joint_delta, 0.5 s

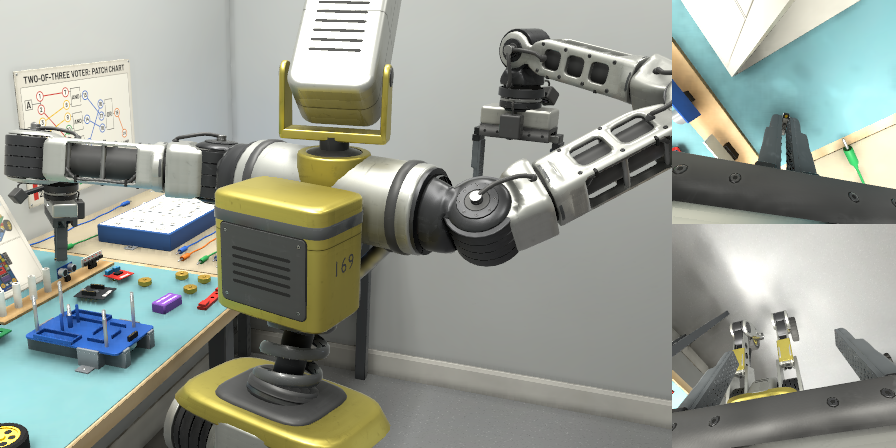R joints 133 49 -97 119 -53 99 -108, 310 -171 266, 0 -1 -100, 0 -100 1, 110. L joints 83 125 -97 83 -89 80 -69, 78 693 27, -7 4 -100, 46 89 0, 7. Torso joints 324. Base. Camera -764 -512 536, 81 51 -30, 54 -84 2

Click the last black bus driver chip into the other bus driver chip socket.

R499501500501499499500500 L453520681546516641480493 T501 B500500500
